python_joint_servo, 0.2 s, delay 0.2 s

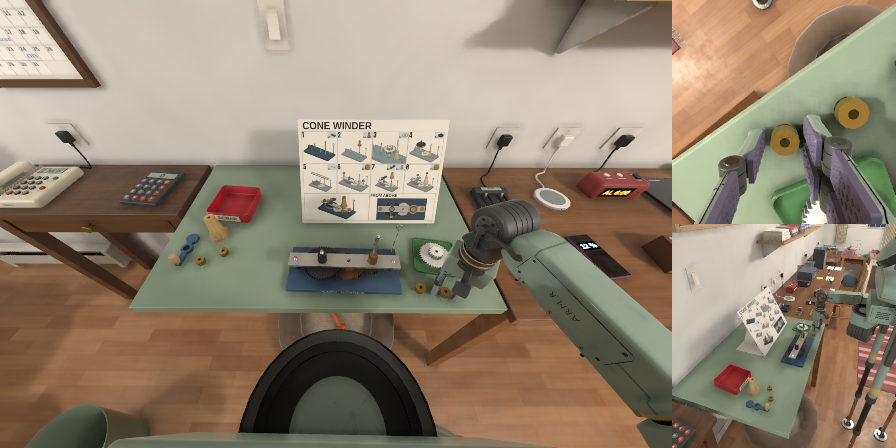R joints 112 92 -85 130 -85 93 -127, 476 -268 24, 0 -1 -100, 57 82 -1, 33. Torso joints 576. Base. Head 1 49. Camera 234 1 542, 66 1 -75, 1 -100 0
arm.servo_j([1.953, 1.605, -1.478, 2.271, -1.489, 1.624, -2.216])
arm.gripper.move(0.033)
torso.move(0.576)
base.move(0.000, 0.000, 0.000)
head.move(0.015, 0.854)

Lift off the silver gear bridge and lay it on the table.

arm.servo_j([1.930, 1.682, -1.340, 2.259, -1.337, 1.679, -2.095])
head.move(0.013, 0.854)
